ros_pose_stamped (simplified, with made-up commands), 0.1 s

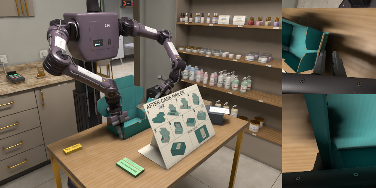R 428 -106 821, 35 0 -94, 1 100 0, 9. L 345 239 896, -24 -65 -72, -18 76 -62, 13. Base. Camera 1246 -743 1454, -68 64 -36, 69 73 0
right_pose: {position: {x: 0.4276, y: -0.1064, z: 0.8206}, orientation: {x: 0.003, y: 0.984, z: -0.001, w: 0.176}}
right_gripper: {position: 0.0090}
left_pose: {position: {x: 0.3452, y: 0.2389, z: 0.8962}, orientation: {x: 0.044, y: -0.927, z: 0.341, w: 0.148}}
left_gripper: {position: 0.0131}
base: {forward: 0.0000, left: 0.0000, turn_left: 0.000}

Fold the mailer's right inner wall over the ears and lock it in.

right_pose: {position: {x: 0.4276, y: -0.1053, z: 0.8181}, orientation: {x: 0.003, y: 0.983, z: 0.000, w: 0.186}}
right_gripper: {position: 0.0000}
left_pose: {position: {x: 0.3409, y: 0.2185, z: 0.9032}, orientation: {x: 0.056, y: -0.911, z: 0.375, w: 0.162}}
left_gripper: {position: 0.0459}
